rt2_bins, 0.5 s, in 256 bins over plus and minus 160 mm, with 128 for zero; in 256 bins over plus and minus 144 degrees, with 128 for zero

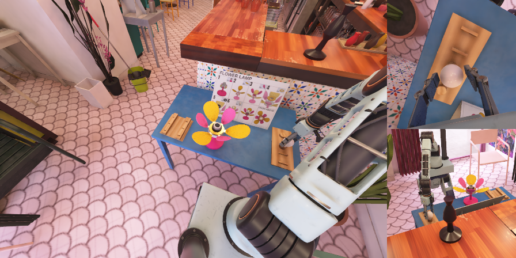R 520 -224 74, 1 0 -100, -65 76 -1, 69. Base. Camera -13 161 731, 53 20 -83, 36 -93 0

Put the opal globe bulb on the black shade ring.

0 128 128 128 128 128 128 168 128 128 128
